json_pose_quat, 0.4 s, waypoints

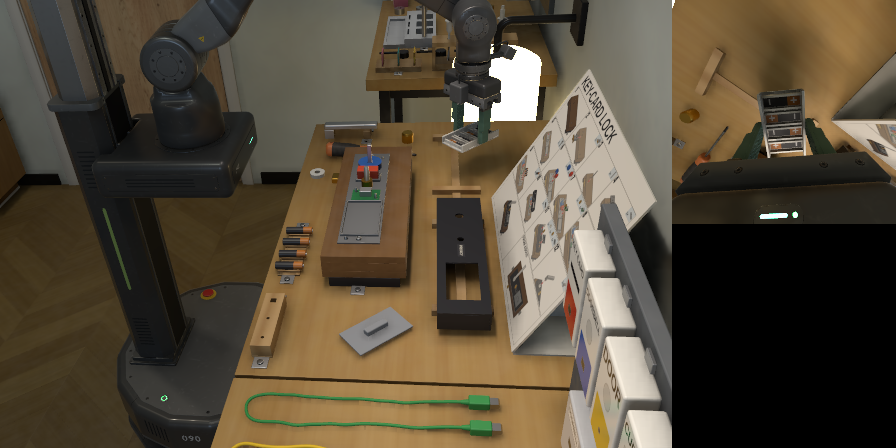R 658 -30 99, 1 0 -100, 67 -75 0, 58. Camera 584 -1263 721, -14 81 -56, 99 12 -8
{"arm": {"position": [0.658, -0.030, 0.099], "rotation": [0.000, -0.934, -0.357, -0.004], "gripper": 0.058}}

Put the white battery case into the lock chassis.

{"arm": {"position": [0.573, -0.147, 0.122], "rotation": [0.000, -0.854, -0.520, -0.001], "gripper": 0.053}}
